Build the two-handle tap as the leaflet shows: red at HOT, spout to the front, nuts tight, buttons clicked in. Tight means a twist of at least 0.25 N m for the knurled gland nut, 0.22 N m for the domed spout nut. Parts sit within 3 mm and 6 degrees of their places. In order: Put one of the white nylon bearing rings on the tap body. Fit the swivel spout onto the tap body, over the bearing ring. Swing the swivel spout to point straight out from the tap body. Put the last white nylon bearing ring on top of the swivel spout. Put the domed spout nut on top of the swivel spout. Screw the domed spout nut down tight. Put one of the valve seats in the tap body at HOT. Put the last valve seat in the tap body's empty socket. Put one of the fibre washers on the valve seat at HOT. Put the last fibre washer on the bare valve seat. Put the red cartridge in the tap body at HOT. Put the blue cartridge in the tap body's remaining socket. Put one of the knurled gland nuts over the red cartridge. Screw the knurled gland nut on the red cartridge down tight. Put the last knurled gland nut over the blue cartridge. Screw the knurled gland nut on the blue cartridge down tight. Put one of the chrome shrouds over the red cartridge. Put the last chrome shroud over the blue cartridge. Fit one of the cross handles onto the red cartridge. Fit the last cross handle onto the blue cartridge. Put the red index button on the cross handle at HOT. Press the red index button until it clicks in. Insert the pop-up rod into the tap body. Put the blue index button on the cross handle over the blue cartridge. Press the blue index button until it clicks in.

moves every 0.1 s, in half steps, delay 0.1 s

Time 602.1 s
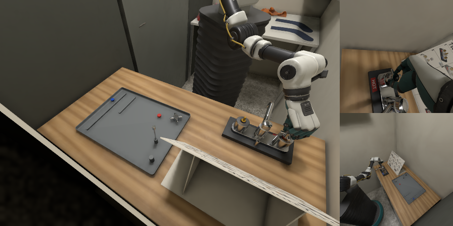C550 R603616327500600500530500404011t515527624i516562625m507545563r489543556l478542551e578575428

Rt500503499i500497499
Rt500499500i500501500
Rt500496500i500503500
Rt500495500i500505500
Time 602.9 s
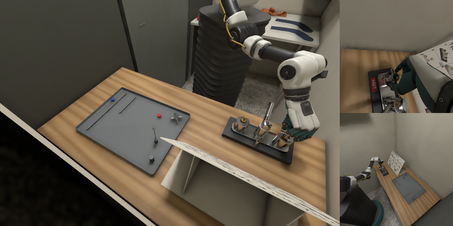C550 R603616327500600500530500404023t515520624i515572626m507544566r490542559l478540553e578575428

Rm499500505r500500504
R501492504r500500502l500500502
R501476504r500500502
R495458504500502500500r500500502l501500502
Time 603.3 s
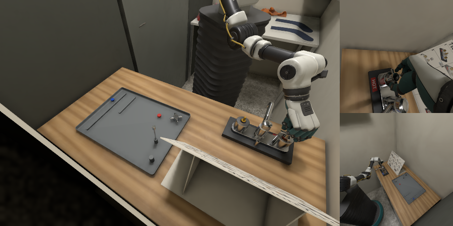C550 R603616327500600500530500404022t515521624i515572626m506543574r490541563l478539557e578575428

R476442510500508500500
R452440521500514500500r500499501l501500501
R425458533500520500500
R406480539500524500500l500500501
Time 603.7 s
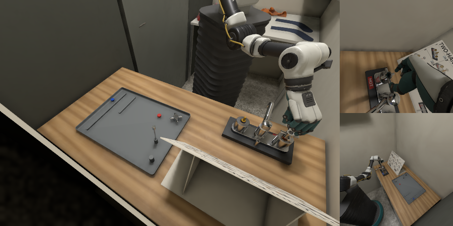C550 R596605330500600500523500403022t515521624i515572626m506543574r490541566l479539559e574579430

R394496543500526500500
R393498544500528500500
R395498545501528502500
R397496545501528502500
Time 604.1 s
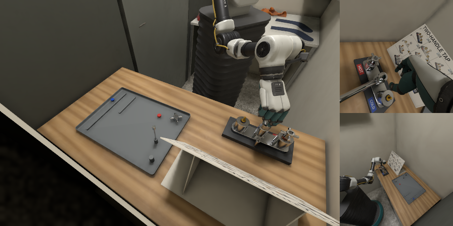C550 R577605337500600499507499400022t515521624i515572626m506543574r490540566l478539560e564586435

R397496545501528502500
R394496543500528500500
R394496543502528499500
R394496543502528499500
